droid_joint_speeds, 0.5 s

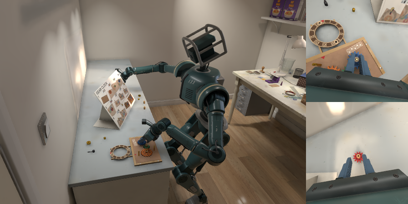R joints 46 73 -48 82 -121 47 28, 577 -551 67, 67 -18 -72, -26 -97 0, 32. L joints 24 55 -33 125 -126 64 12, 455 181 41, 51 -41 -75, -61 -79 2, 14. Torso joints 318. Base. Camera 619 1128 836, -20 -85 -49, -97 22 2

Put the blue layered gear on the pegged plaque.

[0.00, 0.00, 0.00, 0.00, 0.00, 0.00, 0.00, 0.71, -0.03, 0.00, -0.01, -0.02, -0.02, -0.04, -0.01, 1.00, 0.000, 0.000, 0.000, 0.000]
